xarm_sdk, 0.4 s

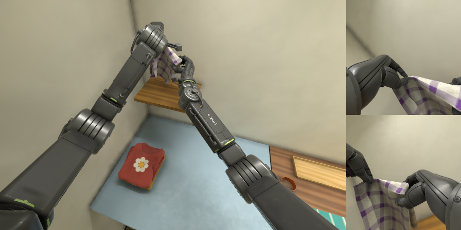R 739 50 500, 73 68 -9, 65 -64 42, 23, tips 13 20 104, 18 56 105, 4 56 105, -10 56 102, -24 52 92. L 767 116 573, 66 8 -74, -74 -8 -67, 0, tips 10 -34 104, 14 -46 104, 5 -37 54, -8 -36 48, -19 -35 43. Base. Camera 136 8 811, 69 6 -72, 9 -100 0
right.set_servo_cartesian([739.0, 50.4, 500.2, 101.9, -64.5, 122.2])
right.set_gripper_position(245)
right.move_thumb(12.8, 20.4, 104.4)
right.move_index(17.6, 56.3, 105.5)
right.move_middle(3.6, 56.1, 105.2)
right.move_ring(-10.5, 56.5, 102.1)
right.move_little(-23.7, 52.1, 91.8)
left.set_servo_cartesian([767.4, 116.4, 573.2, -138.1, 0.1, -83.5])
left.set_gripper_position(0)
left.move_thumb(9.5, -34.3, 103.6)
left.move_index(14.3, -45.6, 104.4)
left.move_middle(5.2, -37.2, 53.8)
left.move_ring(-8.2, -35.6, 48.0)
left.move_little(-18.6, -35.0, 43.5)
base.move(0.0, 0.0, 0.0)

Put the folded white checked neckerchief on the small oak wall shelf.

right.set_servo_cartesian([738.9, 50.5, 500.2, 101.9, -64.5, 122.2])
right.set_gripper_position(103)
right.move_thumb(12.8, 26.6, 104.4)
right.move_index(17.8, 47.3, 105.5)
right.move_middle(3.6, 48.1, 105.2)
right.move_ring(-10.5, 48.5, 102.1)
right.move_little(-23.3, 44.0, 91.9)
left.set_servo_cartesian([767.5, 116.2, 573.3, -138.1, 0.1, -83.5])
left.move_thumb(13.0, -39.5, 102.2)
left.move_index(14.9, -40.4, 102.3)
left.move_middle(5.2, -37.2, 53.9)
left.move_ring(-8.3, -35.2, 47.4)
left.move_little(-18.0, -34.3, 43.1)
base.move(0.1, 0.1, 0.0)
